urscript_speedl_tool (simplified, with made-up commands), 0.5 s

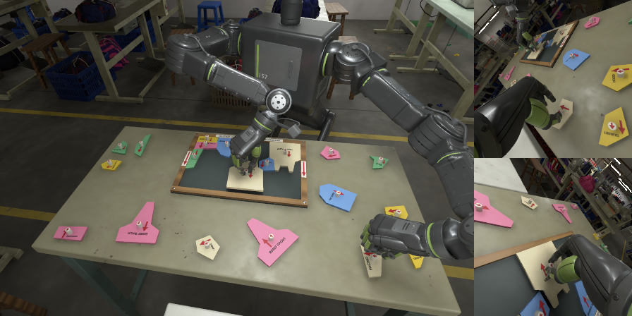R 7 561 541, -2 100 -2, -89 -3 -45, 1, tips 15 34 125, 16 56 126, 6 44 64, -10 42 57, -22 41 52. L 293 558 290, -5 100 3, 72 6 -69, 14, tips 15 -26 124, 15 -67 126, 6 -43 74, -10 -40 66, -22 -39 59. Base. Camera 608, -2 69 73, 100 3 0

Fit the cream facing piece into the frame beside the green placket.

right: speedl(in_tool([0.000, -0.002, 0.002, 0.00, 0.00, 0.01]), a=5)
right: rq_move(255)
right: set_thumb([0.000, 0.000, 0.000])
right: set_index([0.000, 0.000, 0.000])
right: set_middle([0.000, 0.000, 0.000])
right: set_ring([0.000, 0.000, 0.000])
right: set_little([0.000, 0.000, 0.000])
left: speedl(in_tool([0.000, 0.009, 0.001, -0.01, 0.00, 0.00]), a=5)
left: rq_move(218)
left: set_thumb([0.000, 0.000, 0.000])
left: set_index([0.000, 0.000, 0.000])
left: set_middle([0.000, 0.000, 0.000])
left: set_ring([0.000, 0.000, 0.000])
left: set_little([0.000, 0.000, 0.000])
set_base([0.000, 0.000, 0.000])
